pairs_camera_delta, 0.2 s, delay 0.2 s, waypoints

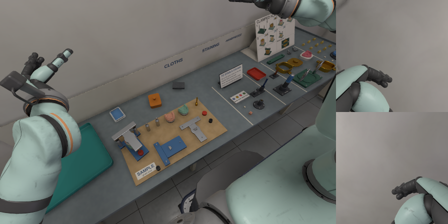R 219 -331 456, -96 16 -24, -28 -63 72, 81, tips 13 -10 103, 18 89 104, 3 90 105. L -254 -123 343, 16 -89 42, 94 1 -33, 81, tips 13 10 103, 18 -89 104, 3 -89 105. Base. Camera 827, -8 -59 -80

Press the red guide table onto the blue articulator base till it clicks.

R: position x=+2 y=+1 z=-1 rotation rx=+0.2 ry=+0.0 rz=+0.1 grip=-6 index index_x=-3 index_y=+0 index_z=+0 middle middle_x=+0 middle_y=-37 middle_z=-10 | L: position x=+2 y=+0 z=-1 rotation rx=+0.0 ry=-0.1 rz=+0.1 | base forward=+0 left=+0 turn_left=+0.0
